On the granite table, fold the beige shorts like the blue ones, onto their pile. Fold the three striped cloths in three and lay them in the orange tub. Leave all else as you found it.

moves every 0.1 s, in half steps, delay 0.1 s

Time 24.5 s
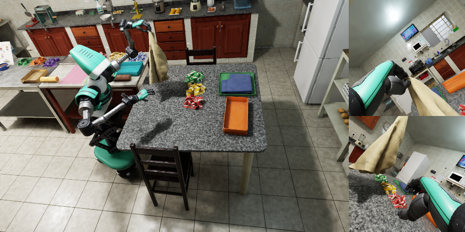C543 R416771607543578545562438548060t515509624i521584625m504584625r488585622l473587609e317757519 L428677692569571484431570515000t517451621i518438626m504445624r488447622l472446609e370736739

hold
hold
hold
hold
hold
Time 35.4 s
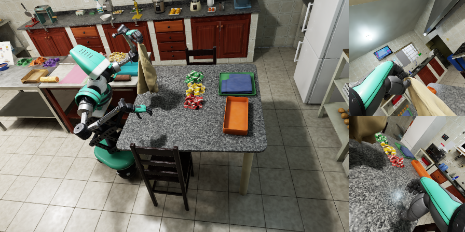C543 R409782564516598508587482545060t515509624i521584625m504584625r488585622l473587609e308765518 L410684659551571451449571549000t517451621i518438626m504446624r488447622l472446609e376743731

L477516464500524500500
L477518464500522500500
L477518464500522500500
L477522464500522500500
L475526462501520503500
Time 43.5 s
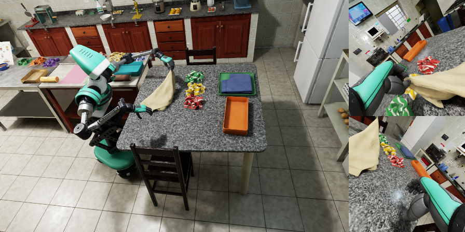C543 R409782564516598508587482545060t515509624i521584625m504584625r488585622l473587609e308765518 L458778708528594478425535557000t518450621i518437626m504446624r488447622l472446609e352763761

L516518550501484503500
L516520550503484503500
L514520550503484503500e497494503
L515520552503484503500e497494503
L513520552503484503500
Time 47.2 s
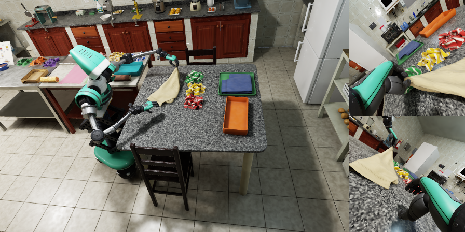C543 R416813618540585535565447555060t515509624i521584625m504584625r488585622l473587609e320796532 L467792741525597492408526529000t518450621i517437626m504446624r488447622l472446609e351764761

R502530535507496492500
R501516520504498495500
hold
hold
hold
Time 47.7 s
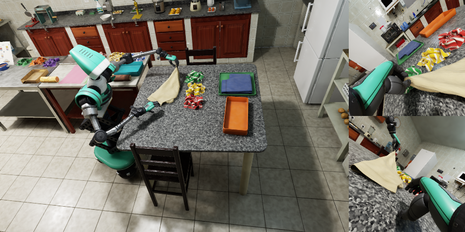C543 R417821628545579542558438553060t515509624i521584625m504584625r488585622l473587609e321803538 L467792741525597492408526529000t518450621i517437626m504446624r488447622l472446609e351764761

hold
R506496506499504504500r500499500
R514494515495508509500t500501500r500498500l500499500
R520492526491514514500t500506500i500497500m500499500
R525490530490518517500t500502500i500498500m500498500l500499500
R528488533490520517500t500506500i500497500
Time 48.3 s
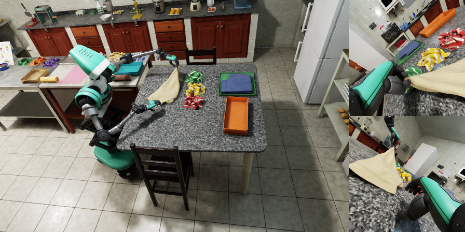C543 R420820632542584535566445551057t515512624i521583625m504584625r488584622l473586609e323807543 L467792741525597492408526529000t518450621i517437626m504446624r488447622l472446609e350764761

R528490533489520519500t500499500i500499500m500498500r500499500l500499500
R526492535489520519500
R524492534489520519500t500499500m499500500r500498500l500498500
R522494533490520517500m500499500
R520496533490520517500m500499500r500498500
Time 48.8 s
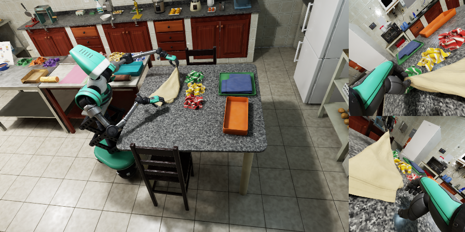C543 R427818640531593521583463542054t515513624i521581625m504582625r488582622l473584609e336811559 L467792741525597492408526529000t518450621i517437626m504446624r488447622l472446609e351764761

R518496532489520519500t500505500i500497500
R518496532489520519500t500501500i500498500m500498500l500499500
R516496531489520519500t500506500i500497500r500499500e550470550
R515498529490520517500t500499500i500499500e552460540
R513504528490520517500i501500500e542466543
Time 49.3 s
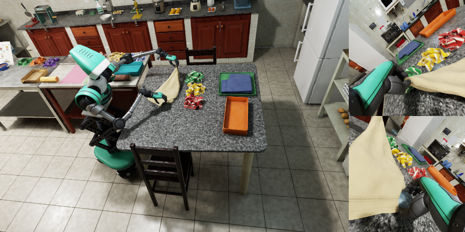C543 R432818647517598507594482529048t515517625i521579625m504580625r488580622l473582609e349808574 L467792741525597492408526529000t518450621i517437626m504446624r488447622l472446609e351764761

R511514527494522517500i500501500e529480551
R510528527497524516500
R510540525497524514500
R508540520498520512500
R504530514499514510500
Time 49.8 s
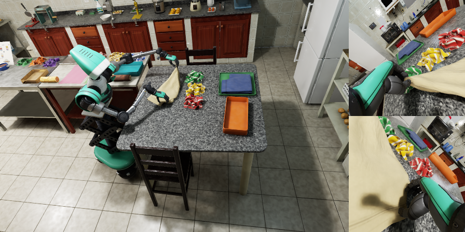C543 R434825654503600501600497509050t515515624i521579625m504580625r488580622l473582609e356802587 L467792741525597492408526529000t518450621i517437626m504446624r488447622l472446609e351764761

R502516507
hold
R498502499500500500500
hold
hold
R498496499
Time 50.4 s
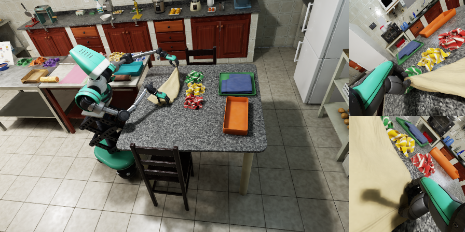C543 R434828655500600500600500505050t515514624i521579625m504580625r488580622l473582609e356802591 L467792741525597492408526529000t518450621i517437626m504446624r488447622l472446609e351764761

R495490496
R490484492
R486482491
R481488489500502500500
R477496488500504500500
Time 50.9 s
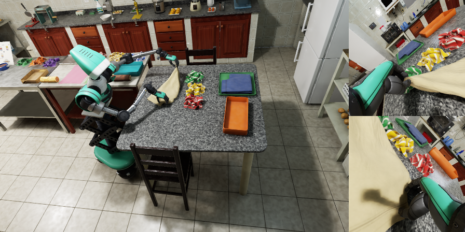C543 R433825654500600500600500505050t515514624i521580625m504580625r488580622l473582609e356802589 L467792741525597492408526529000t518450621i517437626m504446624r488447622l472446609e351764761

R477506488500506500500
R481512489
R486514491500504500500
R489512494
hold
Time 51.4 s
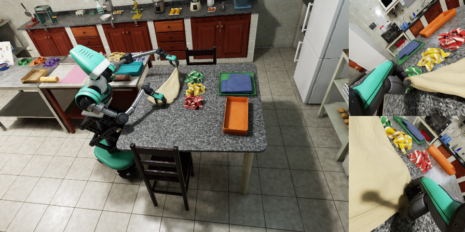C543 R428827651500600500600500501050t515514624i521580625m504580625r488580622l473582609e353805586 L467792741525597492408526529000t518450621i517437626m504446624r488447622l472446609e351764761

R498502499
hold
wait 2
R498502499
R498504499
R500506500
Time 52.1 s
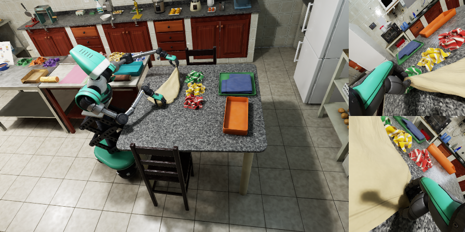C543 R427828650500600500600500501050t515514624i521580625m504580625r488580622l473582609e352806586 L467792741525597492408526529000t518450621i517437626m504446624r488447622l472446609e351764761

R500506500
R500506500
R498508499
hold
hold
R501506498
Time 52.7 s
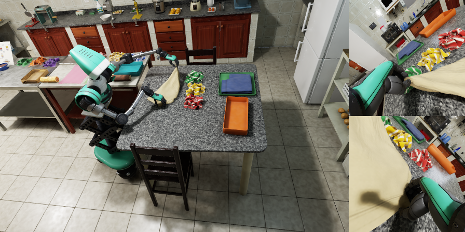C543 R427829651501600501600499501050t515514624i521580625m504580625r488580622l473582609e352806586 L467792741525597492408526529000t518450621i517437626m504446624r488447622l472446609e351764761

Rt500503500i500497500m500497500r500497500l500497500
Rt500507499m500498500r500494500l500494500
Rt501521496i500490499m500495499
Rt502532492i500483497m500492498r500495500l500496500
R498506499t503531490i500481496m500490497r500496500l500496500
R498506499t502517494m500491498r500494500l500494500
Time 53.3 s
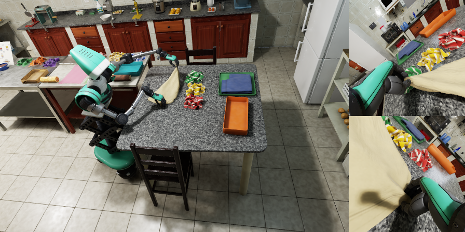C543 R427829650501600501600499501017t516538620i521568624m504572624r488574622l472576609e352806586 L467792741525597492408526529000t518450621i517437626m504446624r488447622l472446609e351764761

Rt500500501i500495500m500494500r500493500l500492500
R498504499t499493504i500498501m500498501r500493500l500493500
Rt499491504i500499501m500499501r500495500l500495500
R498506499t499492503i500500501m500499501r500496500l500496500
R498508499t499494502r500497500
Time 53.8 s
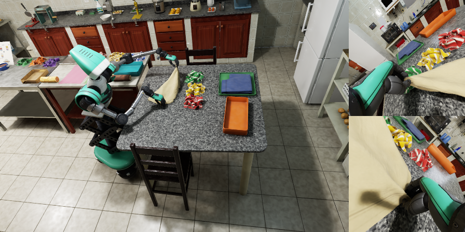C543 R427829650501600501600499501011t516539621i521563624m504566624r488564622l472566609e352806586 L467792741525597492408526529000t518450621i517437626m504446624r488447622l472446609e351764761

Rt499494502i500502501m500501501r499500500l500501500
R498508499t499490502i500505501m500504501r500505500l500506500
R498506499t499487502i500508501m500506500r500509500l500509500
Rt500488502m500505500
Rt500489502i500507501m500503500
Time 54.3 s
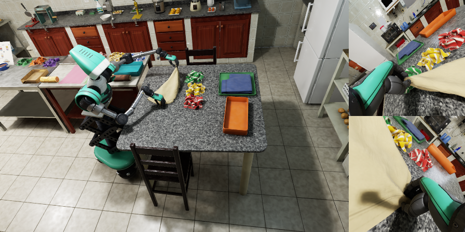C543 R427829650501600501600499501025t515529623i521567625m504570625r488569622l472571609e352806586 L467792741525597492408526529000t518450621i517437626m504446624r488447622l472446609e351764761

R500508500497500501500t500496502i500501501m500498501r500498500l500498500
Rt501505500i500498500m500499500r500495500l500495500
R498506499t501516496i500492498m500496499
Rt503525492i500488497m500494498r500496500l500496500
Rt502522492i499488497
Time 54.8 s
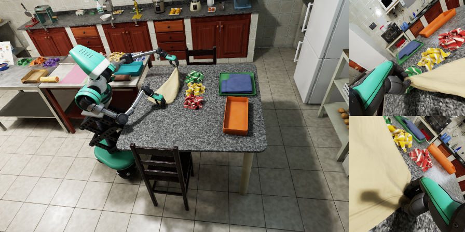C543 R427829651500600500600500501018t515534622i521566624m504568625r488567622l472569609e352806586 L467792741525597492408526529000t518450621i517437626m504446624r488447622l472446609e351764761

Rt503522490i499487496m500493498r500497500l500497500
Rt502514494i499490497
R499504497t501509497i500492498m500497499r500497500l500497500
R499506497t501504499i500493499m500498500l501497500
Rt500499501i500495500m500499501r500498500
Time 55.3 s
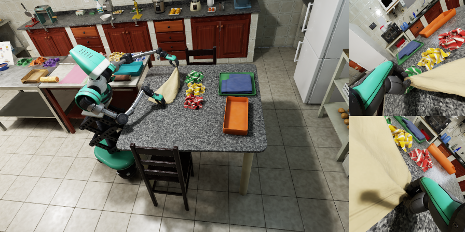C543 R427829651500600500600500501002t516545619i521562624m504563623r488563622l472565609e352806586 L467792741525597492408526529000t518450621i517437626m504446624r488447622l472446609e351764761

Rt500500501r500498500l500498500
Rt500504499i500493498m500497499r500498500l500498500
Rt501509497i500492498m501496499r500498500l500498500
Rt502519491i499486495m501493497r500498500
R498506499t503523488i499483494m501492497
Rt503524487i499482493m500492497l500499500
Rt503524487i499481493r500499500
Rm500491497l500499500
Rt503525486i499480492r500498500l500499500
Rl500498500
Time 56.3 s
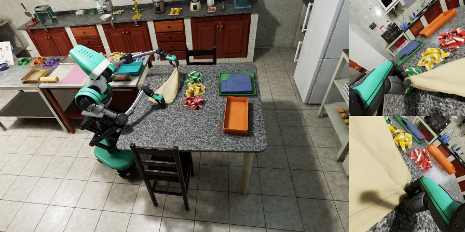C543 R427829651501600500600499501001t516545621i520562625m504561625r488558622l472560609e352806586 L467792741525597492408526529000t518450621i517437626m504446624r488447622l472446609e351764761

Ri500479492m501491496
hold
Rt504526486
Rm500490496
Rr500499500
R501504498t503526485i499478492l500499500 L500500500
R501494498 L496500494
R499480496500500500500m501489496r500499500 L492500487500502500500
R498456495501500496500t504527485i501477491l500499500 L485496478500504500500
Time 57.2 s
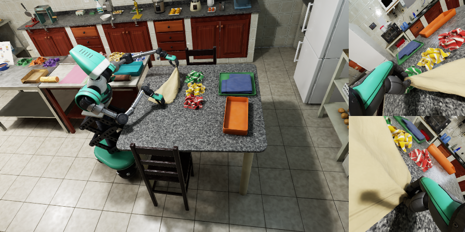C543 R427828650500600500600500501001t516546621i519562625m504561625r488556622l472558609e352806586 L466792741525597492408526529000t518450621i517437626m504446624r488447622l472446609e350764762

R498440495500500494500r500499500 L478494473500506500500
R498434495t504528484m500489495 L475492470500506500500
R496436492499500496500r500499500l500499500e521470488 L477494470500506500500
R497434490500500494500e529458472 L479494469499506502500
R496436488500500494500e532448463 L479494469499506502500t502474484
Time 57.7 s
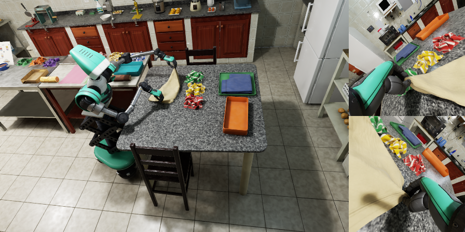C543 R427814649504600500600496501000t517546621i523562626m504560625r488555622l472556609e356802585 L461791734525596491410526533000t518450621i517437626m504446624r488447622l472446609e347763764

R496436488500500494500i497477490e532444463 L478492471500506500500t501482490i502521492m501506497l500499500
R496436488500500494500e528440463 L480490474499508497500t498500500i503512497m501500500r499496500l500496500
R495436485501500492500e524438462 L479490476499510497500t497513503i503505499m500497501r500494500l500494500
R493436483501500492500e518448468 L479488476497510497500t496515503m500496501r500494500l500494500
R492438480501500492500e510466478 L479488476498510495500t495517503i501502498m500492501r500494500l500494500
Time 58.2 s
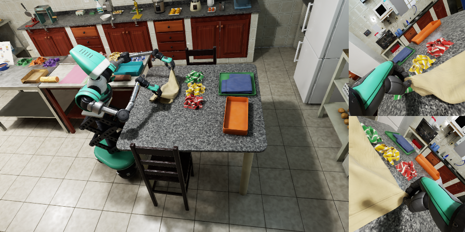C543 R426798646511599500599489501000t515546621i518562626m503560625r488554622l472556609e363788575 L456789727525596489412527539000t519454622i520438627m504445624r487444622l472442609e344762765

R492438480499500491500e505476485 L481486476498510495500t497509502m500496501r500498500l500498500
R492438480500500489500 L482484479498510495500t499506500i500495500m500495500r500495500l500495500
R492438480500500489500 L480486478497510497500t501501500m500498500r500497500l500497500
R492440476501500492500 L480486478497510497500t501503500i500494501m500495500r500494500l500494500
R492438476501500490500 L481486481497512497500t501501500i500497500m500498500r500498500l500498500
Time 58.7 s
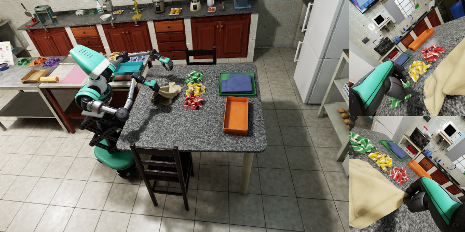C543 R424782641520598500598480501000t515546621i518562626m503560625r488554622l472556609e365781570 L451785721528595485417532546017t514470624i521438625m504437625r488437622l472435609e340761767

R493438478500500489500 L481486481498512495500t500505500i500495500m500495500r500495500l500495500
R493440478500500489500 L481488483496512494500t500501500i500499500m500499500r500499500l500499500
R493440478500500489500 L479486482496514494500t500506500i500495500m500494500r500494500l500494500
R492440476500500487500 L479486482496514494500t500502500i500498500m500498500r500498500l500498500
R492440476500500487500e500472481 L479486482496514494500t500506500i500494500m500494500r500494500l500494500
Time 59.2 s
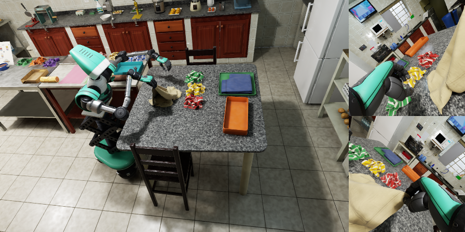C543 R423767635529596500596471501000t515546621i518562626m503560625r488554622l472556609e365775567 L447782716530593479424537553026t515473625i521433625m504433625r488432622l472430609e337760768

R494438476500500487500 L480488484496514494500t500501500i500498500m500499500r500499500l500499500
R494438476500500487500 L479486486496514494500t500506500i500494500m500494500r500494500l500494500
R493440478500500487500 L480488484493514495500t500502500i500499500m500499500r500499500l500499500
R493440478500500487500i502476490 L482490485493514495500t500507500i500494500m500494500r500494500l501494500
R494438476500500487500 L483492488496514494500t500502500i500499500m500499500r500499500l501499500
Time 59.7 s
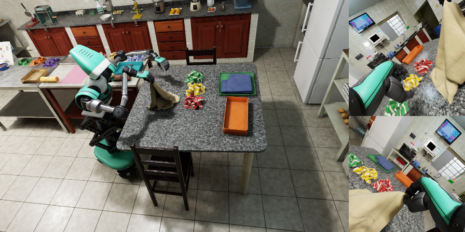C543 R421751629539592500592461501000t515546621i518562626m503560625r488554622l472556609e365769563 L442779711532590471433543561039t515480625i521426625m504426625r488426622l472424609e334759769

R493438478500500489500 L483492488496514494500t500506500i500494500m500494500r500494500l500495500
R492438480500500489500 L483492490495512496500t500501500i500499500m500499500r500499500l500499500
R492440480501500490500 L484494490495512496500t500504500i500496500m500496500r500496500l500496500
R492438480501500490500i498476490 L486494491497512497500t500501500i500499500m500499500r500499500l500498500
R494438481500500489500 L486494491496510499500t500503500i500497500m500497500r500497500l500497500
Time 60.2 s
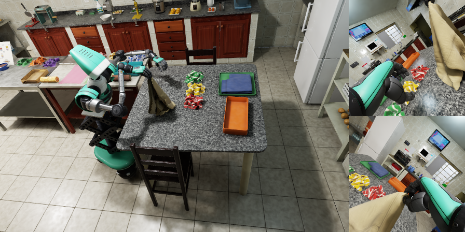C543 R420735624548588500588452501000t517546621i522562626m503560625r488554622l472556609e366763561 L437777708532587463442548566048t515484625i521422625m504422626r488421622l472419609e332758770

R493438483500500489500e498466493 L486494491496510499500
R493438483501500490500e498466493 L486496491497510497500t501503500i500498500m500498500r500498500l500498500
R492436482501500490500e498466495 L486496491497510497500i500498500m500498500r500498500
R492436482501500490500 L488496492494512498500l500499500
R493436485500500489500 L488496492494512498500t500502500i500498500m500498500r500498500l500499500
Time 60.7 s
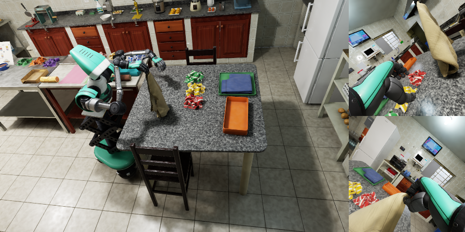C543 R419720619556583500583444501000t515546621i516563626m503559625r488554622l472556609e365754560 L434776705530586458450552569054t515488625i521419625m504418625r487418622l472416609e331758770

R493438485500500489500 L488498492497510497500l500499500
R493438485500500489500 L489498494497510497500i500498500r500498500l500498500
R492436487501500490500 L489496494497510497500i500499500m500499500r500499500
R492438487501500490500 L491498495494510498500t500501500i500499500r500499500
R493450489501500492500 L493498495496508499500
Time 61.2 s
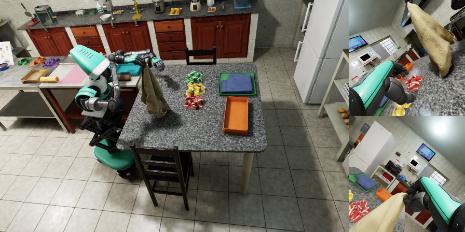C543 R418703615563578501578437501000t516546621i516563626m503559624r488554622l472556609e365746560 L431775703528583452458556572058t515490625i521416625m504417625r487416622l472413609e331758770

R494464492500500494500 L495500496498506499500
R497480497
R498490499 L498500499500502500500
hold
hold
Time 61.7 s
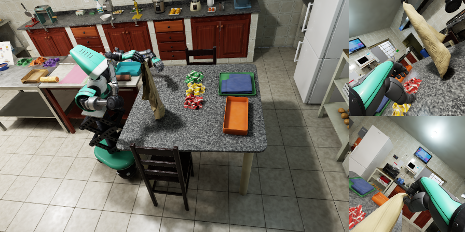C543 R417695613566575501575434501000t516546621i516563626m503559625r488554622l472556609e364742561 L430775702526582449462557573059t515490625i521416625m504416625r487415622l472413609e332759770

hold
hold
hold
hold
hold
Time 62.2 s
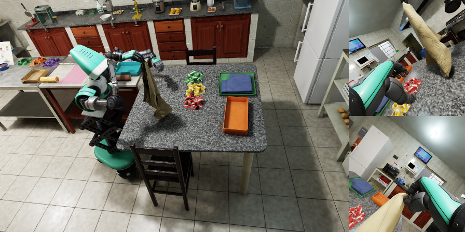C543 R417695613566575501575434501000t516546621i516563626m503559625r488554622l472556609e364742561 L430775702526582449462557573059t515490625i521416625m504416625r487415622l472413609e332759770

hold
hold
hold
hold
hold
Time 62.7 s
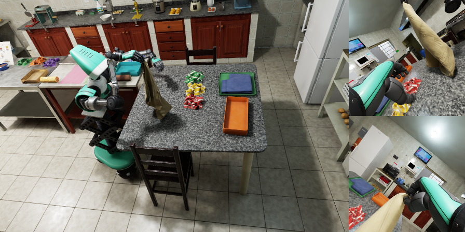C543 R417695613566575501575434501000t516546621i516563626m503559625r488554622l472556609e364742561 L430775702526582449462557573059t515490625i521416625m504416625r487415622l472413609e332759770

hold
hold
hold
hold
hold
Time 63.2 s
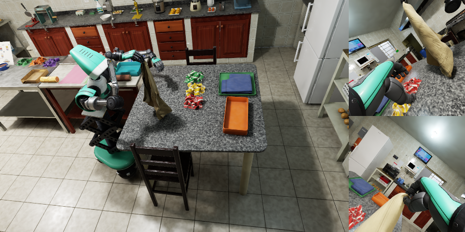C543 R417695613566575501575434501000t516546621i516563626m503559625r488554622l472556609e364742561 L430775702526582449462557573059t515490625i521416625m504416625r487415622l472413609e332759770

hold
hold
hold
hold
hold
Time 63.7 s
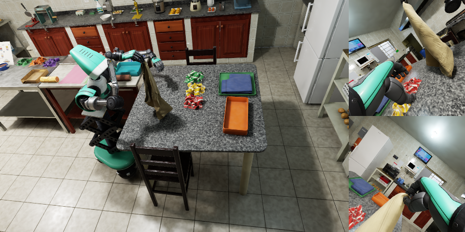C543 R417695613566575501575434501000t516546621i516563626m503559625r488554622l472556609e364742561 L430775702526582449462557573059t515490625i521416625m504416625r487415622l472413609e332759770

hold
hold
hold
hold
hold
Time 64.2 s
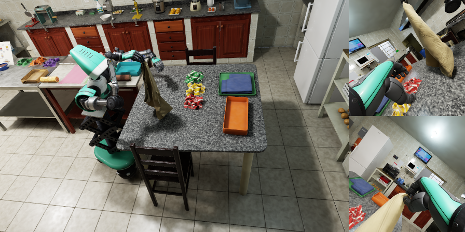C543 R417695613566575501575434501000t516546621i516563626m503559625r488554622l472556609e364742561 L430775702526582449462557573059t515490625i521416625m504416625r487415622l472413609e332759770

hold
hold
hold
hold
hold
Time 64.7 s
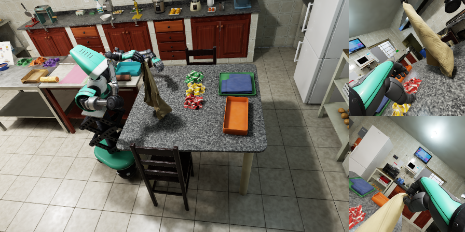C543 R417695613566575501575434501000t516546621i516563626m503559625r488554622l472556609e364742561 L430775702526582449462557573059t515490625i521416625m504416625r487415622l472413609e332759770

hold
hold
hold
hold
hold
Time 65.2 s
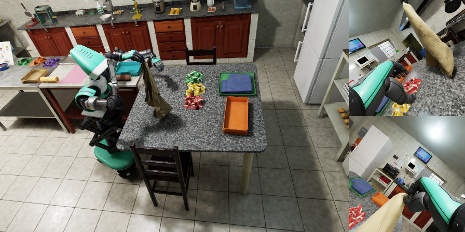C543 R417695613566575501575434501000t516546621i516563626m503559625r488554622l472556609e364742561 L430775702526582449462557573059t515490625i521416625m504416625r487415622l472413609e332759770

hold
hold
hold
hold
hold
